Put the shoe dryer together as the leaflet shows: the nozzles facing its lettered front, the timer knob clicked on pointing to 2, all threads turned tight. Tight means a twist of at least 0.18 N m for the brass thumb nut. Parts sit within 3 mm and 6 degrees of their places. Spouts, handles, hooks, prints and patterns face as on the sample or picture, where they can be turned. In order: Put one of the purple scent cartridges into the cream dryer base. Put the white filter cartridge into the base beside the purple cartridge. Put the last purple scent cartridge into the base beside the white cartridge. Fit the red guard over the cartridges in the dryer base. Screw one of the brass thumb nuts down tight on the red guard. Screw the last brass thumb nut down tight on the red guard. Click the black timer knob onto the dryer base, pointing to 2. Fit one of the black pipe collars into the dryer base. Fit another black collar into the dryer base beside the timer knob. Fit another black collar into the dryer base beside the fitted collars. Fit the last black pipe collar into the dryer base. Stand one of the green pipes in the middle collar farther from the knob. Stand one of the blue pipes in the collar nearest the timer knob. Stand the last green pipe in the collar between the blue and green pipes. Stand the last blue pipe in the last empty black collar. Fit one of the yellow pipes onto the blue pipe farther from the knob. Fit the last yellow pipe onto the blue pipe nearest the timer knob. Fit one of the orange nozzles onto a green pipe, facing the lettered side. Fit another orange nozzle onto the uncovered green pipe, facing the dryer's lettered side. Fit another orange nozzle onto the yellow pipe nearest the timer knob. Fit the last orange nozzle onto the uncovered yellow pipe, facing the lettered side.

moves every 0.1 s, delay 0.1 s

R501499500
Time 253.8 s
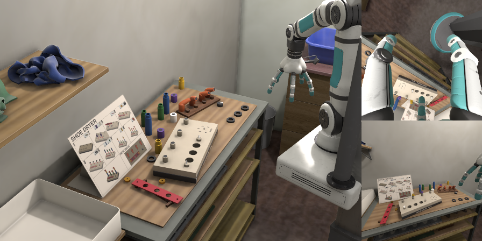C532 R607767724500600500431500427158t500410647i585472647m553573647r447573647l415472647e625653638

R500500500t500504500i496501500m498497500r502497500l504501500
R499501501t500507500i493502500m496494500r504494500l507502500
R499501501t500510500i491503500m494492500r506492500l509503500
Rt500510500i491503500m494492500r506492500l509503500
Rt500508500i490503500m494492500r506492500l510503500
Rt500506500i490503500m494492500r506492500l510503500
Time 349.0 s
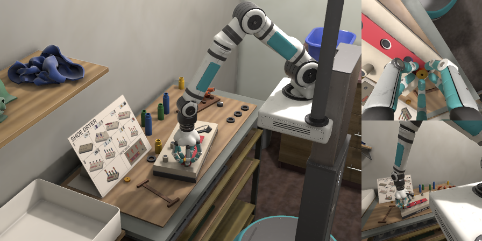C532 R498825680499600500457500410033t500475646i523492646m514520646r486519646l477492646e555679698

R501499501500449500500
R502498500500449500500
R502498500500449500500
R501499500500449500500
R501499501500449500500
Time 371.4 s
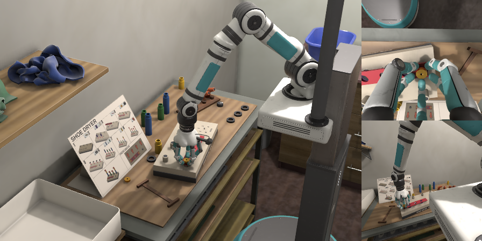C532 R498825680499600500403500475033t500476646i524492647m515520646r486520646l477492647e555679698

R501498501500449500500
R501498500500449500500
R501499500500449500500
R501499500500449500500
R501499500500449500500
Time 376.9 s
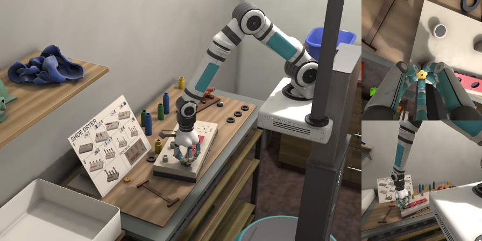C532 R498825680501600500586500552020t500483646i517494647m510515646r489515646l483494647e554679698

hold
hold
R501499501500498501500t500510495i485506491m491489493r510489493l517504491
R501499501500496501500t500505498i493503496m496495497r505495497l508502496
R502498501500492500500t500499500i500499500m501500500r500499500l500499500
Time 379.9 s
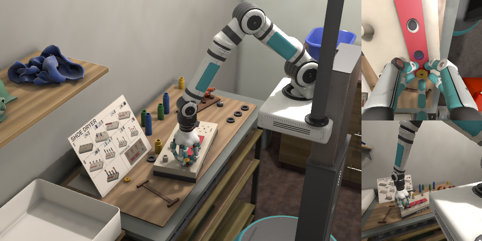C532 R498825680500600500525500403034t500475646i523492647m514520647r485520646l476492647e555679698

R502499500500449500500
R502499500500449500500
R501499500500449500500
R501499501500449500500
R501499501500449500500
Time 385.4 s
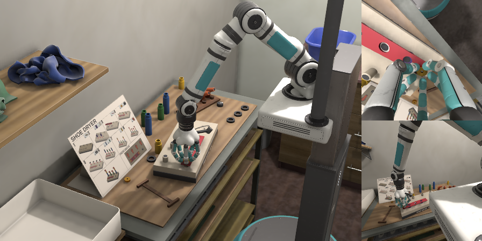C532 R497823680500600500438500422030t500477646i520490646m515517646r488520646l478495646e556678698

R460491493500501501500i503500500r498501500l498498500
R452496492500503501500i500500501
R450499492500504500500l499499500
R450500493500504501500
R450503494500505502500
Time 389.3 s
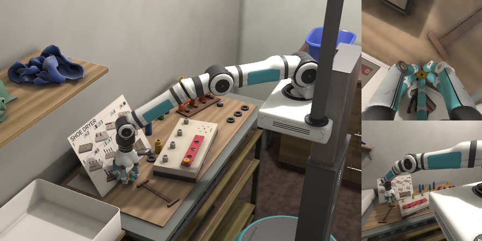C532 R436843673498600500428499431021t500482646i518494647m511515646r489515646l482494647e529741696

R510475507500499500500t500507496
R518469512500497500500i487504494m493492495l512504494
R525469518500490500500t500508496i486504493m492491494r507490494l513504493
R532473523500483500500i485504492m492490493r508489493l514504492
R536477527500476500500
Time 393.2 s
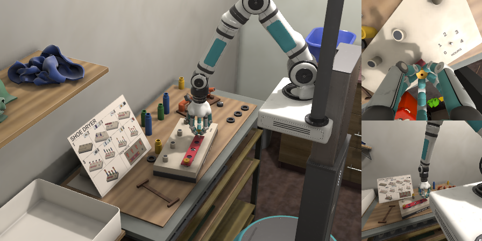C532 R512820727500600498593499462020t500483646i517495647m511515646r490515646l483495647e564669723

R502504501
R502504501
R501504500
R501503500
R501503500
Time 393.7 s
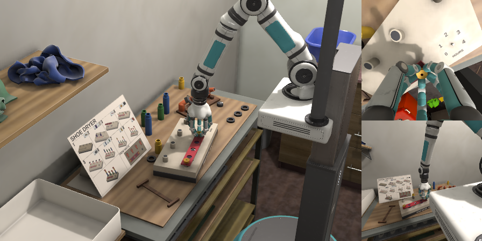C532 R513823727500600498593499462020t500483646i517495647m511515646r490515646l483495647e562671723

R501503501m491492494
R501502501
hold
hold
R501500500500508500500
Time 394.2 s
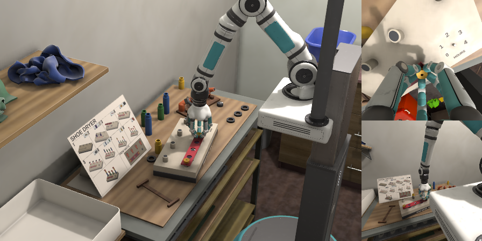C532 R513824727500600498593499462020t500483646i517495647m511515646r489515646l483495647e561672723

R501500500500518500500
R501500500500532499500
R501500500500544499500
R501500500500550499500
R501500500500551499500
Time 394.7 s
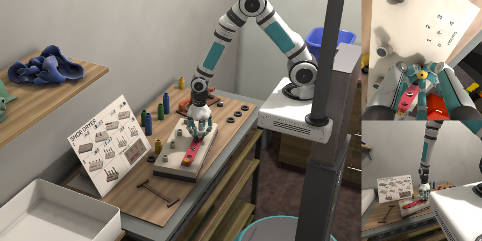C532 R513824727500600498559498419020t500483646i517495647m511515646r490515646l483495646e560672723

R501500500500551499500
R501500500500551499500
R501500500500552499500
R501500500500552499500i485504492r506489493
R501500500500551500500
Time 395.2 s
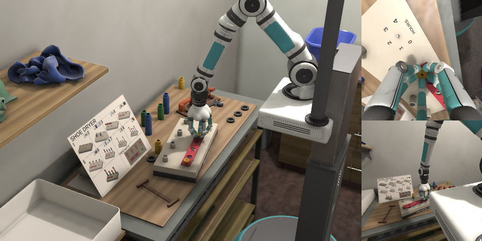C532 R513824727500600498466498406020t500483646i517494647m511515646r490515646l483495646e560672723

R501500500500551500500
R500500500500551499500
R500500500500551499500
R500500500500551499500
R500500500500552499500
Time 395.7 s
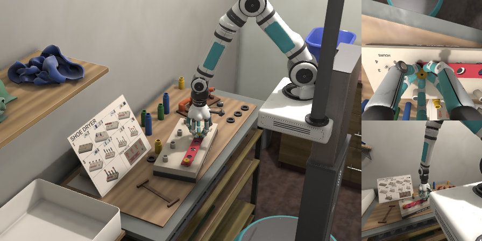C532 R513824727500600499403500475020t500483646i517494647m511515646r489514646l483494646e560672723

R500500500500552500500
R500500500500551500500
R500500500500551500500
R500500500500552499500
R500500501500552499500
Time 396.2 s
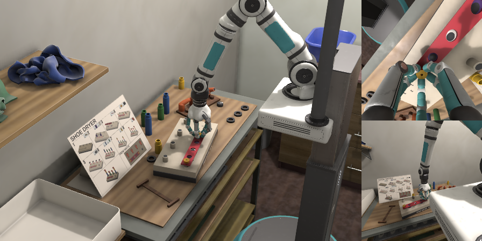C532 R513824727500600499425501566020t500483646i517495647m510515646r489514646l483494647e560672723

R500500501500551500500
R500500501500551500500i485503492r508491494
R500500501500551500500
R501500500500551500500
R501500500500552499500
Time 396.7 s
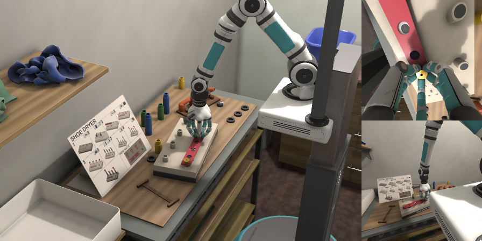C532 R513825727500600498512501599020t500483646i517495647m510515646r489514646l482494647e560672723

R500500501500552499500
R501500501500551500500
R501500501500551500500
R501500501500551499500
R501500500500551499500
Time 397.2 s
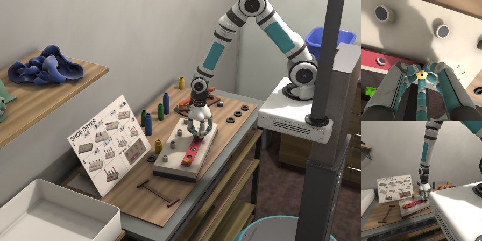C532 R513825727500600498589501546020t500483646i517495647m510515646r489515646l482494647e560672723

R501500500500538499500
R501499500500516500500
hold
R501500500500500500500
hold
Ri486502493m492492494
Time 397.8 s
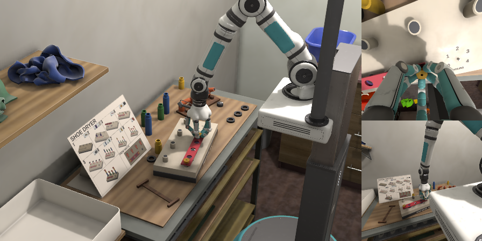C532 R513825727500600498600500503020t500483646i517495647m511515646r489515646l483494646e560672723

R501500500500499500500t500504498i493501497m496496498r504495498l507502497
R501500500500498500500t500499500i499500500m500499500r500499500l500500501
R501500501500494501500i501500500m500501500r499500500l499500500
R501500501500490501500t500499500r500500499
R501500500500478500500i500499499m500501499r500501499l499500499
R501500500500461501500t500498500i501499500m501501500
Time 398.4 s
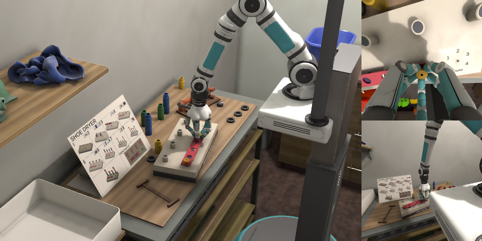C532 R513824727500600498599500512023t500481646i519495647m511517646r488516647l481494647e560672723

R501500501499452501500t500496500i504497500m503503500r498504500l496499500
R502499501500449501500r498505500
R502499501500449501500i503499500m502501500
R502499500500449501500t500498500i502499500r500501500
R501499500499449501500
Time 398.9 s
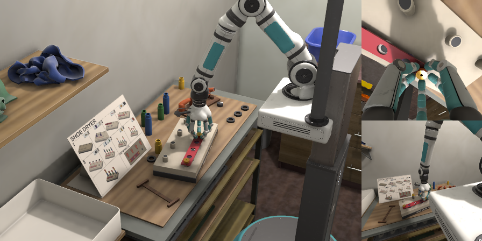C532 R513825727500600498555501584032t500478646i522493647m514520646r485520646l477493647e560672723

R501499500499449501500
R501499501500449501500
R501499501500449501500
R501499500500448501500
R502499500500449501500t500499501m500501501
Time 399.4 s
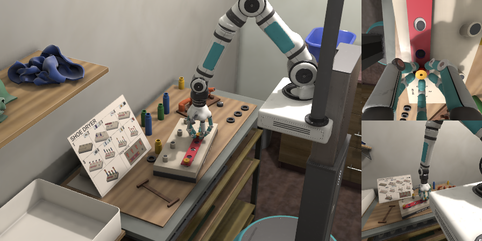C532 R512825727501600498461502592032t500476646i524492647m514519646r486520646l477493647e560672723

R502499500500449501500
R501499501499449501500
R501499501499449501500
R501499501500449501500
R501499500500449501500
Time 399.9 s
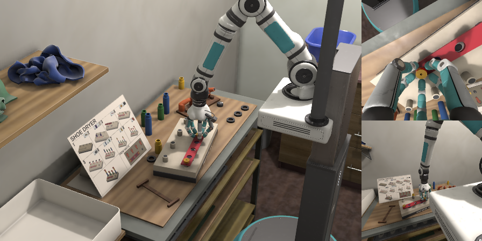C532 R513825727500600498402501519034t500475647i524492647m514520647r486520646l477493647e560672723

R501499500500449501500
R501499500500449501500
R502499500500449501500
R502499501500449501500
R501499501500448501500
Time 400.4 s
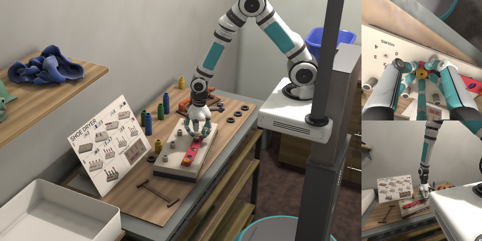C532 R513825727500600498429499429034t500475647i524492647m514520647r486520646l477493647e560672723

R501499500499448501500
R501499500499449501500
R501499501500449502500
R501499500500449502500
R502499500500449501500
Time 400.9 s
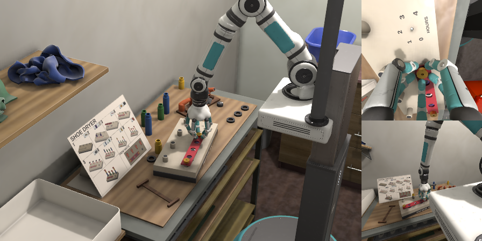C532 R512825727500600498520498402034t500475647i524492647m514520647r486520646l477493647e560672723

R501499501500449501500
R501499501500449501500
R501499500500456501500
R502499500500475501500
hold
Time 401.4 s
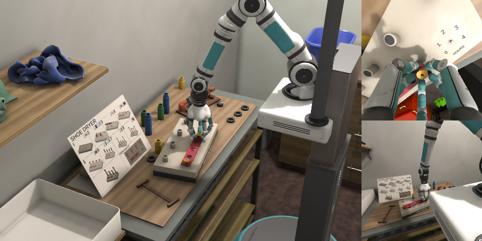C532 R512824727500600498591499458034t500475647i524492647m514520647r486520646l477493647e560672723

R501499501500499500500
hold
hold
R502499500500503500500t500504500i497501500m498497500r501499501l503501500
R502499500500505500500t500506500i495502500m497495500r502497501l505501500
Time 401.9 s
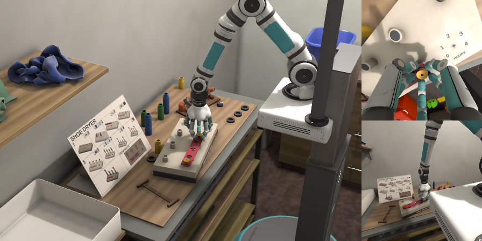C532 R512824727500600498593499465034t500475647i524492647m514520647r486520646l477493647e560672723

R501499500500509500500t500506499i495502499m497495499r503496500l505501499
R501500500500516500500t500506499i494502499m496494499r503495499l506502499
R501500501500530500500t500506500i495502500m498497500r503495500l505502500
R501499501500544499500t500499500i500501500m499499499r503496500l500499500
R502499500500550499500t500503498i495502497m495494496r503495497l505501497
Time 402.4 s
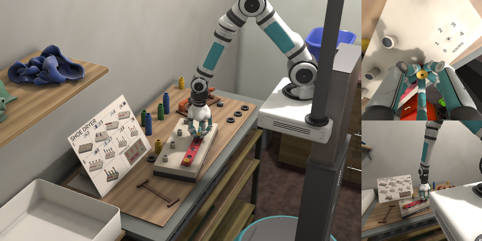C532 R512824727500600498579499439022t500483647i519494647m512516648r489516647l482495647e560672723

R502500500500551499500t500508495i488504493m491489492r507490493l512503493
R501500500500551499500t500513493i482506490m488485490r510487490l517505490
R501499500500551499500
R501499500500551500500i484506490m489487491r509488491
R501499500500551500500
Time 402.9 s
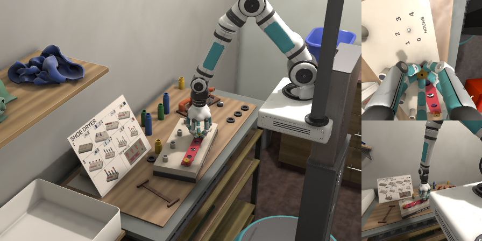C532 R513825727500600498495498400019t500483646i518493647m511514646r490514646l483495646e560672723

R501499500500551499500
R501499500500551499500
R501499500500550499500
R500498500500550499500
R500498500500551499500r510489492l516503491
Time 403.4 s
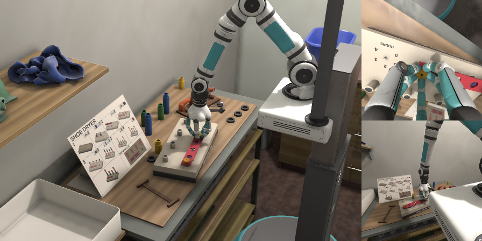C532 R513825727500600498415499448019t500483646i517493646m511514646r489514646l483495646e560672723

R500499500500551500500
R500499500500551500500
R500498500500551499500
R500498500500551499500
R500499500500551500500
